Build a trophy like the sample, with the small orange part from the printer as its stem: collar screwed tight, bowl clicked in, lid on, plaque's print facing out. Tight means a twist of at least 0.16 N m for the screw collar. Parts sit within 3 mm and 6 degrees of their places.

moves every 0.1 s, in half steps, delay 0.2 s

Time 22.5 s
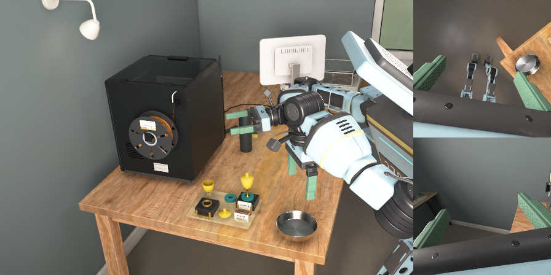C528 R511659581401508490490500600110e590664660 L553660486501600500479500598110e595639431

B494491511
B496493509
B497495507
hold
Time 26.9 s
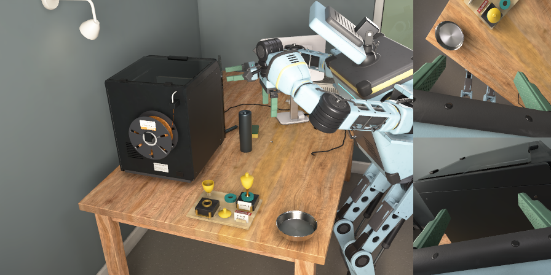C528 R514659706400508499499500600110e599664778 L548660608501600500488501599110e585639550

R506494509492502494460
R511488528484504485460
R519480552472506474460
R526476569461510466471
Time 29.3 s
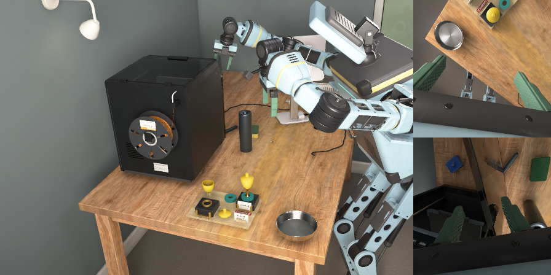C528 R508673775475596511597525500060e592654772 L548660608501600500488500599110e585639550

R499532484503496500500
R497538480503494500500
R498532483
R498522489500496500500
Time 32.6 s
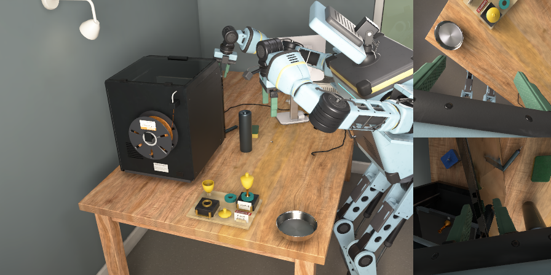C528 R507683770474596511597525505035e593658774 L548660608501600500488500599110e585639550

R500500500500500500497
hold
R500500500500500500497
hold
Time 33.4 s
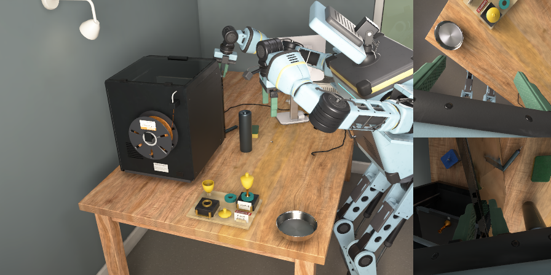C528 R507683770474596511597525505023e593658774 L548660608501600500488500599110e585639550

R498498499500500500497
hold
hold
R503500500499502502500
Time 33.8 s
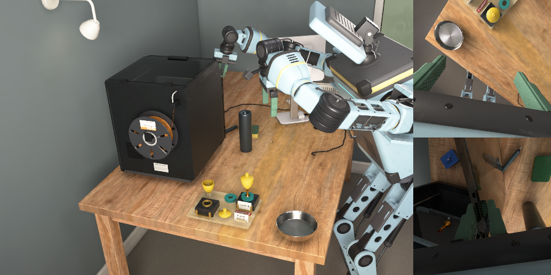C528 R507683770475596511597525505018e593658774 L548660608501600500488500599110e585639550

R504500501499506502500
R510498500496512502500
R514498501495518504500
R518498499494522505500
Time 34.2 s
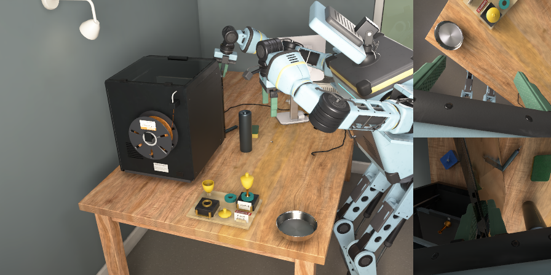C528 R507683770475596511597525503018e593658774 L548660608501600500488500599110e585639550

R518498499494526505500e521494516
R518498499492526504500e518496513
R520498497492526504496
R520498497492526504508
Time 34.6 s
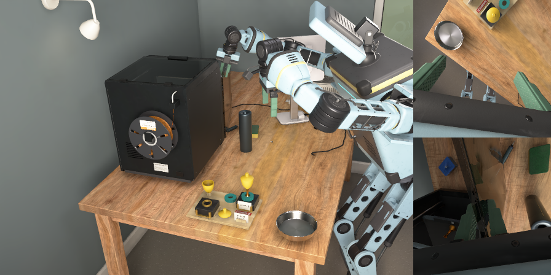C528 R511683770475596511595527486019e597658776 L548660608501600500488500599110e585639550

R517498498494524505500
R512498497494522505500
R508498499495516504500
R506498499498510503500
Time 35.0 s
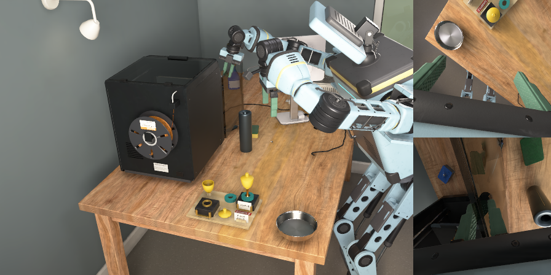C528 R516683769475596511591527468019e600659779 L548660608501600500488500599110e585639550

hold
hold
hold
R502498501499506502500
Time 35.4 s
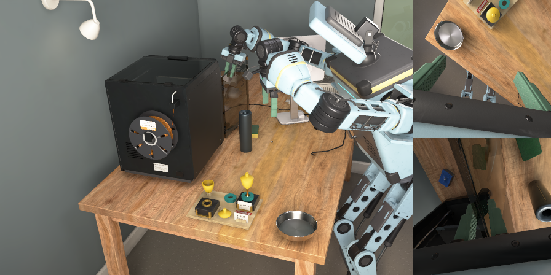C528 R517683769475596511588527460019e602659780 L548660608501600500488500599110e585639550

R506498499496512502500
R512498497495520504500
R518498493495526504500
R519498492494528505508
R517498490492530504500
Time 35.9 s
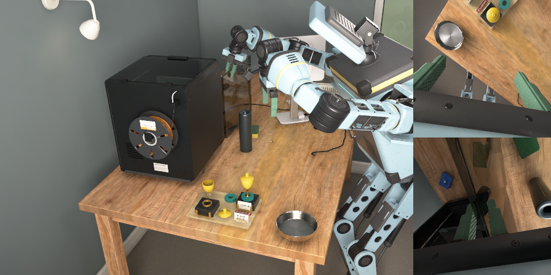C528 R519683768475596511584527453020e603659780 L548661608501600500488500599110e585639550

R517498488492530504500
R516498489492528504500
R518498486493520502508
R521500486496514499508
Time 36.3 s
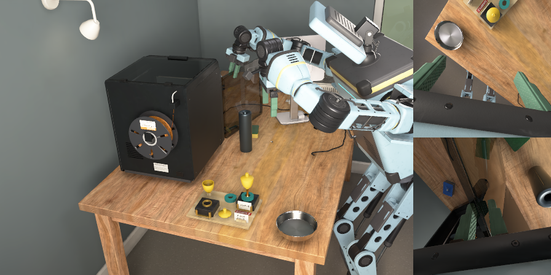C528 R522683766474596511571527435021e605660782 L548661608501600500488500599110e585639550

R521500486498508499508
hold
hold
R500500500498500499497
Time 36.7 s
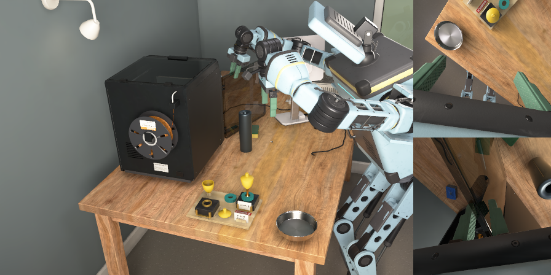C528 R524683764474596511563526427021e606660782 L548661609501600500488500599110e585639550

R500502500498500499508
R500500500500500500508
hold
R496500502503494500500
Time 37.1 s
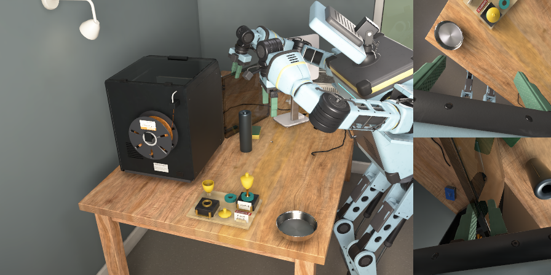C528 R525683764475596511563525426019e607660782 L548661608501600500488500599110e585639550

R491500506503488500500
R484500511506480499500
R479502514508472499500
R476502515510470497500
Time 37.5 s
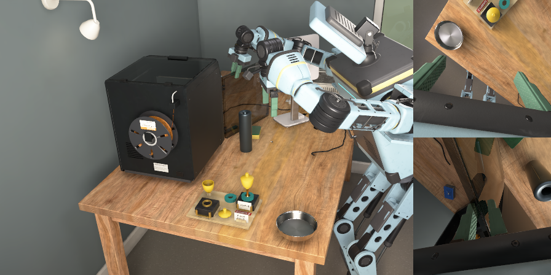C528 R524683764475596510567525430019e606660782 L548660608501600500488500599110e585639550

R478502513510470497500
R482502511508476499500
R487504508507484500500
R492504504e500494500
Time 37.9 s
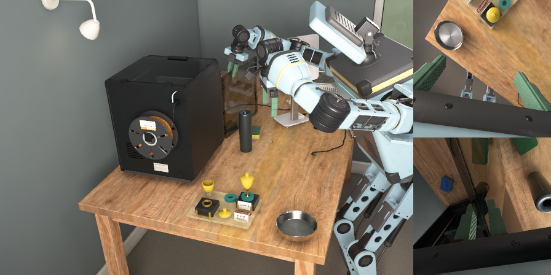C528 R520682767475596510581526448019e603660780 L548660608501600500488500599110e585639550

hold
R499504502
hold
hold
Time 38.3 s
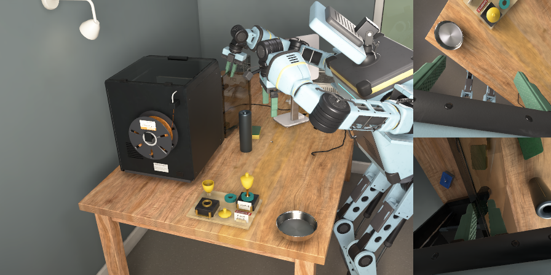C528 R518682768475596511585527455019e602659780 L548661608501600500488500599110e585639550

Re502494501
Re508486503
Re509484504
Re509484504
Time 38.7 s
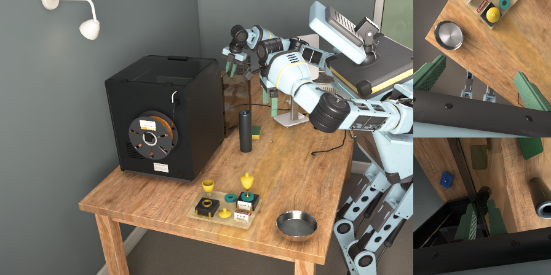C528 R518682768475596511585527455019e602658780 L548660608501600500488500599110e585639550

R498504499500500500500e508484503
Re508482503
Re508484503
Re506484502
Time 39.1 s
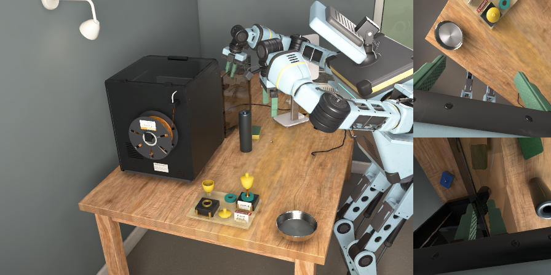C528 R518682768475596511585528455019e604654781 L548660608501600500488500599110e585638550

Re506482502 Le501496498
hold
R498506499
hold
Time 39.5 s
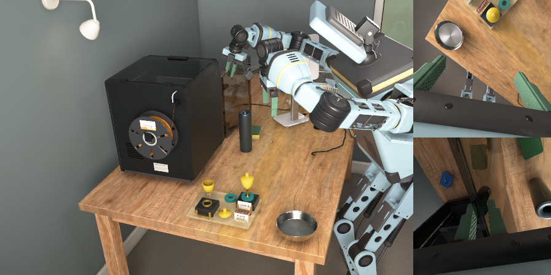C528 R518682769475596511585527456019e605650781 L548660608500600500488500599110e585638550

hold
R496506499500502500517
hold
R498502499
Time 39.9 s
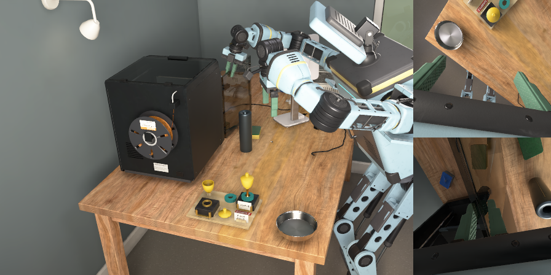C528 R518682769475596511585527455019e605650781 L548660608501600500488500599110e585638550

hold
hold
R500496500
R500490500
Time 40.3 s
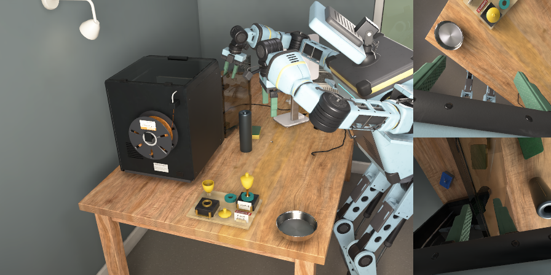C528 R518683768475596511585527455036e605650781 L548660608501600500488500599110e585638550

R498476499
R498464499499500502500
R507466498496510505500
R523478500496528509500
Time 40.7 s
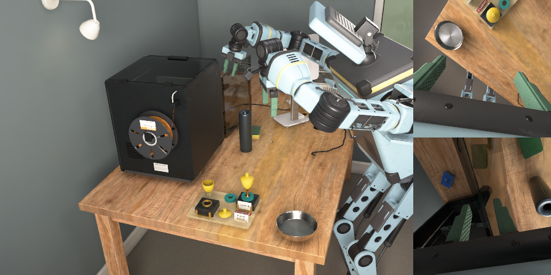C528 R518679768475596511585528455036e604649780 L548660608501600500488500599110e585638550

R542494501495550516500
R559510501494568525500
R569520504491578528500
R571524508491582528500
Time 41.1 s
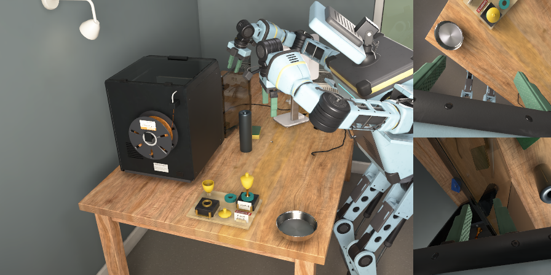C528 R524675768468593516565534432036e609650783 L548661608501600500488500599110e585638550

R572530511490582527500
R574538515489584529500
R572544517490584530500
R572548521491580528500
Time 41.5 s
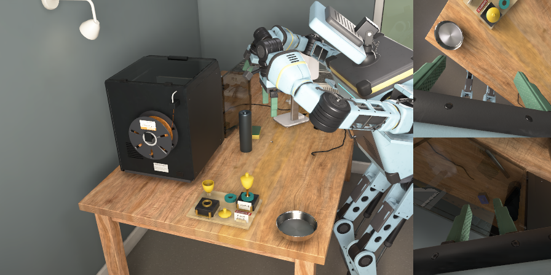C528 R540682770462587532506537407036e624657789 L548660608501600500488500599110e585638550

R570552523491578526500e544526508 Le502500501
R568556523491576526500
R564558525491572526500
R562560527491570526500
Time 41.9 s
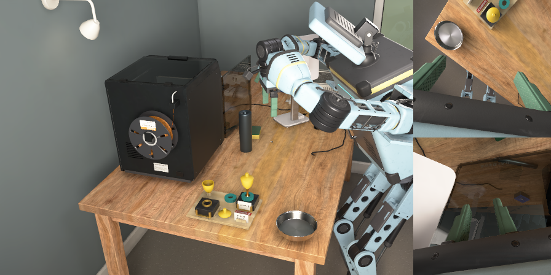C528 R556693774469582548444525421036e635663791 L548661608501600500488500599110e585638550

R558562526493566522500
R552560524494560521500
R543550519495548516500
R529534514496532512500
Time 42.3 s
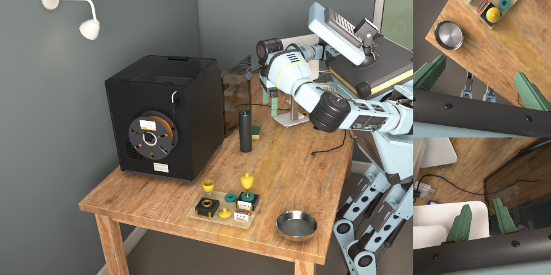C528 R569706779481580557409508459036e644665791 L548660608501600500488500599110e585638550

R515518506498516506500
R506508502499506502500
hold
hold
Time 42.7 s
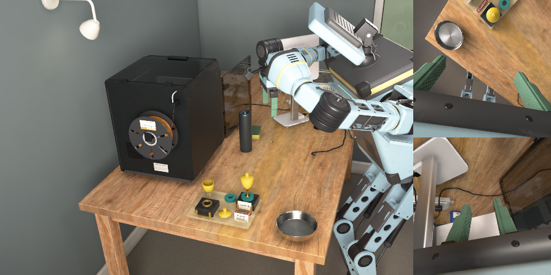C528 R575713782487580559402500479036e648666791 L548660608501600500488500599110e585638550

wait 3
R498498499
hold
hold
R499500502500500500464
R496500509
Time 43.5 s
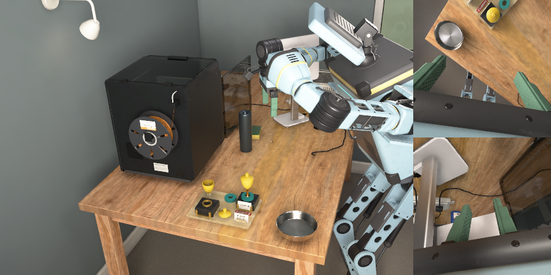C528 R575713782487580559402500479036e648666791 L548660608501600500488500599110e585638550

R493500520
R485500534
R481500543
R481500546
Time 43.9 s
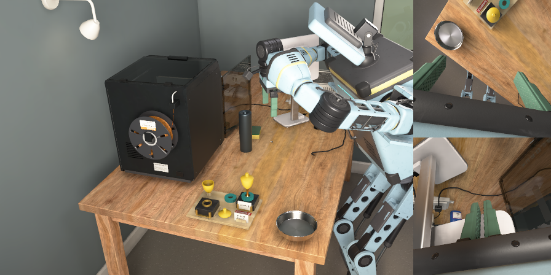C528 R574713784487580559402500479000e648666791 L548660608501600500488500599110e585638550

R483500542
R489502539
R495502534
R499502529
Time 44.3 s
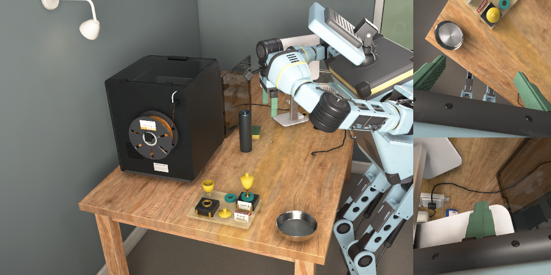C528 R570713793487580558402500479000e649665791 L548660608501600500488500599110e585638550

R498502526
R495502524
R496500522
R497500518
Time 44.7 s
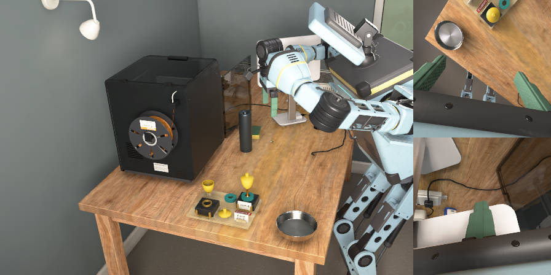C528 R569713799487580558402500479000e650665791 L548660608501600500488500599110e585638550

R499500512e504510501
R500500507e503508500
hold
R500502503
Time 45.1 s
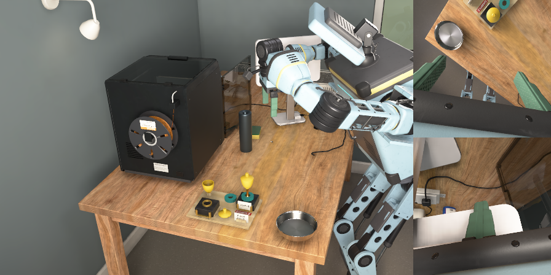C528 R568713802487580558402500479000e651666791 L548660608501600500488500599110e585638550

hold
R500502500500500500540
R502504494500500500540
R505510484501500498540
R515518474503500500540
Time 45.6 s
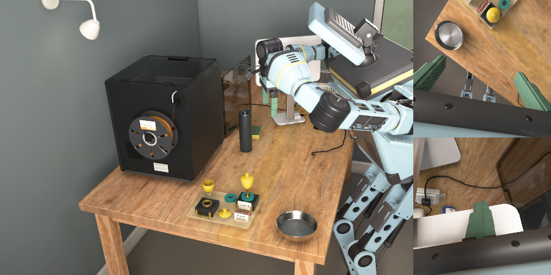C528 R568713803487580558402500479000e651666791 L548660608501600500488500599110e585638550

R523528470506500502540
R535540476509502502540
R547552487512504501532
R554558495515504504500
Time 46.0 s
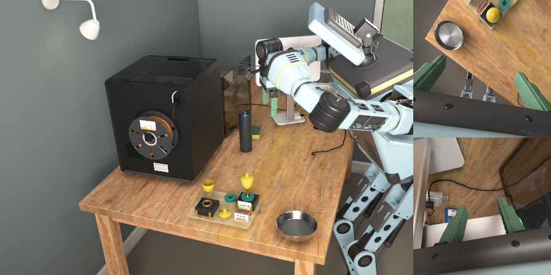C528 R571717798487579560402500479056e651666791 L548661608501600500488500599110e585638550

R556560499516502505500e524498498
R557562500516502502500e516500499
R557560500516504502500e500498500
R565566503514506501500
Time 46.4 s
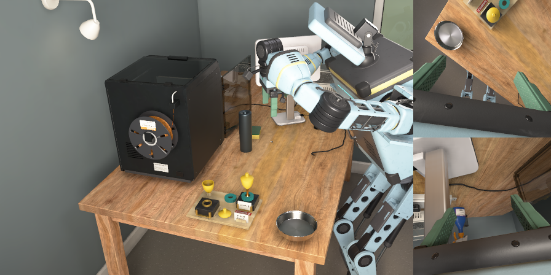C528 R582729796487571569402500482088e656665790 L548661608501600500488500599110e585638550

R562564504515504504500e473490502
R551554508512502504500e459484502
R538544513510502503500
R519528522
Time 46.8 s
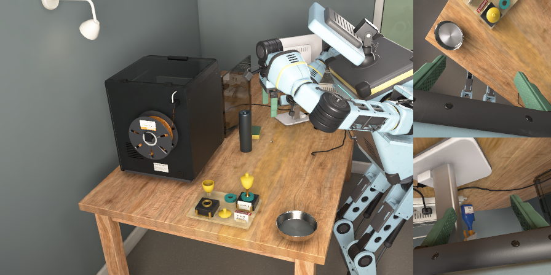C528 R595742796488562578401500485088e653664791 L548661608501600500488500599110e585638550

R506514529503502500500
R499506534
R496506539
R495504531
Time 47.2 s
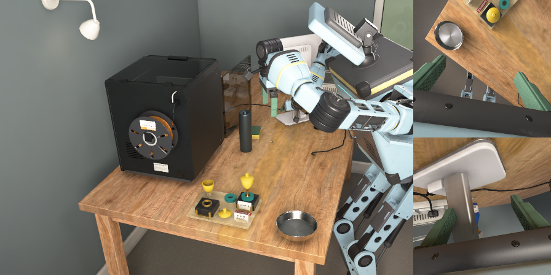C528 R600749799489557581401500486088e649663791 L548660608501600500488500599110e585638550

R494502521
hold
hold
hold
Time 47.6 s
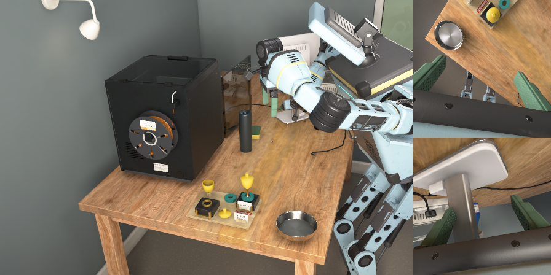C528 R600750805489557581401500487088e650662791 L548661608501600500488500599110e585638550

R501502498
R506502492
R515500486500494500500
R525498486500488500500
R536498499500482500500
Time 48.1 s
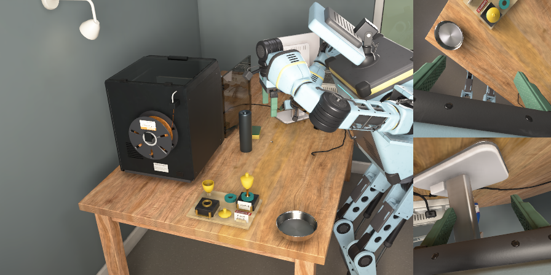C528 R600750805489557581401500486088e650662791 L548660608501600500488500599110e585638550

R541500508500476500500
R539500511500476500500
R532500511500480500500
R516500515500488500500
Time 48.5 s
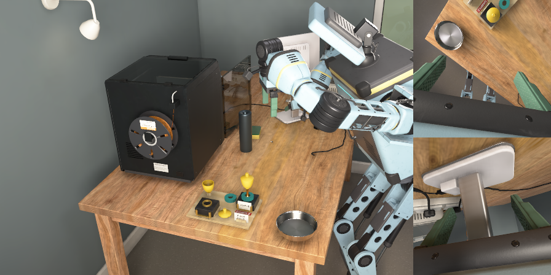C528 R608750804479557579403500474088e658657790 L548660608501600500488500599110e585638550

R500500520
R489500524
R487500528500500500500
R487498528
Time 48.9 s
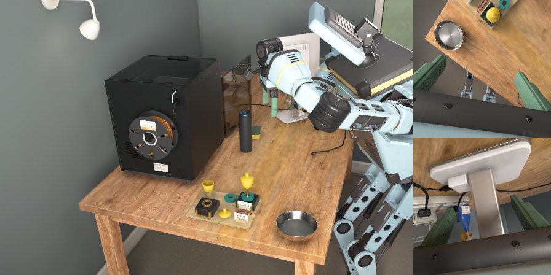C528 R612750807471557576407500464088e664653788 L548660608501600500488500599110e585638550

R485498526
R489500522e506504499
R492500514
hold
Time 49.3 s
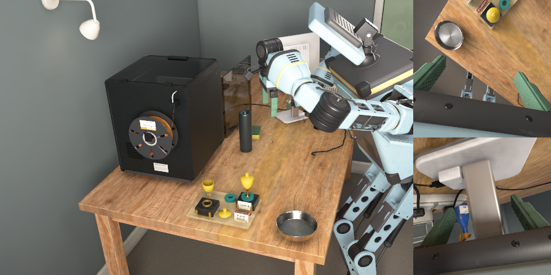C528 R609750813471557576407500464088e664653788 L548660608501600500488500599110e585638550

R499500502
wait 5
R501502498
hold
R500500500
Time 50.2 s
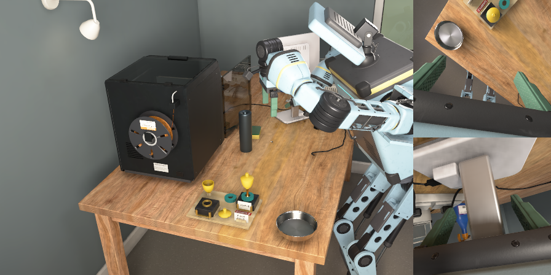C528 R608750815471557576407500464088e664653788 L548660608501600500488500599110e585638550

hold
hold
R497498508500496500472
R494498515501492498500
hold
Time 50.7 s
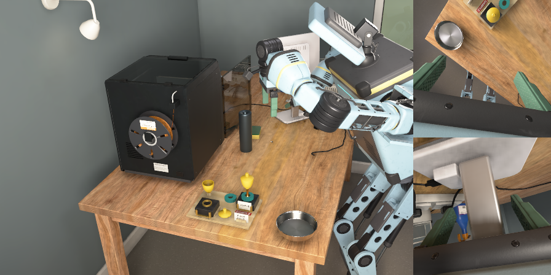C528 R608750815471557576407500464088e664653788 L548660608501600500488500599110e585638550

R499498502
R500498500
hold
hold
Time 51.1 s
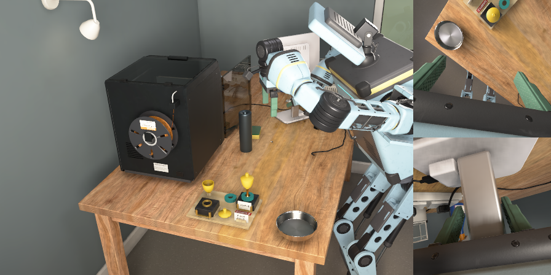C528 R607750817468557576408500461060e665653788 L548660608501600500488500599110e585638550

hold
R500500500500500500460
R500500500500500500460
R500500500500500500460
R505500504500500500460
R505500504500502500490
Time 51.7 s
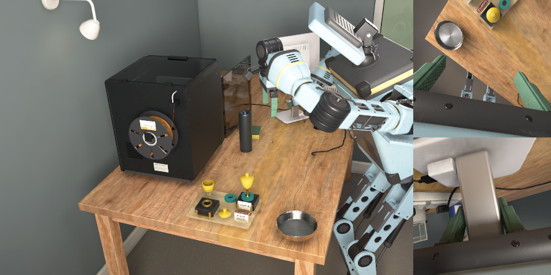C528 R606750817468557575408500461044e664653788 L548660608501600500488500599110e585638550

R506500502500502500490
R506500502500504500490
R508500503500508500500
R509500504500518500500
R511502506500528500500
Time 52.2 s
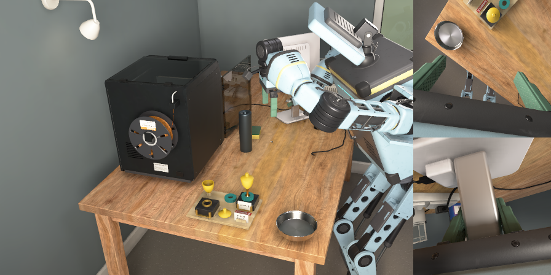C528 R606750817468557575408499461044e665653788 L548661608501600500488500599110e585638550

R512502504500530500500
R509502504500530500500
R511502506500532500500
R508502506500534500500
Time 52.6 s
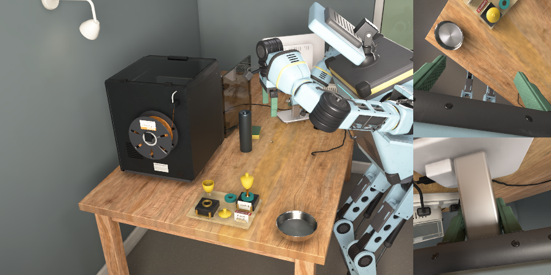C528 R609750817483558580402500479044e662655789 L548660608501600500488500599110e585638550

R511502506500534500500
R509502504500530500500
R508502506500524500500
R506502505500518500500
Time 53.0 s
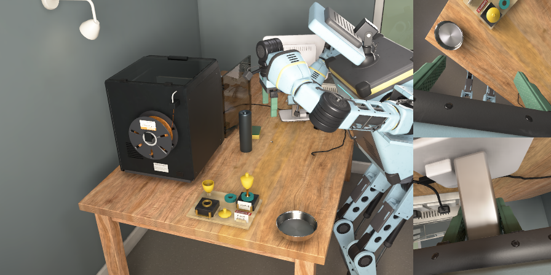C528 R610750818503558582400500503044e657658790 L548661608501600500488500599110e585638550

R505502504500512500500
hold
hold
hold
